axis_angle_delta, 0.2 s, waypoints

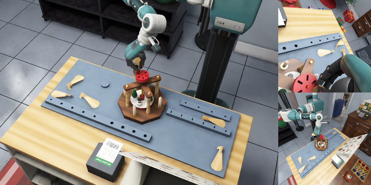R 481 -278 1052, -15 17 -98, 55 -81 -22, 0, tips 15 40 123, 24 53 125, 6 53 125, -10 43 56, -22 42 51. Base. Camera 1282 65 1948, -58 -25 -78, -40 92 1

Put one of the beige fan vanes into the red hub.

position: 0.0 0.0 0.0; rotation: -0.75 -0.64 0.14 4.3; thumb: 0.3 1.8 -0.8; index: -0.2 -0.9 -0.4; middle: 0.0 -1.1 -0.6; ring: 0.0 0.0 0.0; little: 0.0 0.0 0.0
base: 0.0 0.0 0.0
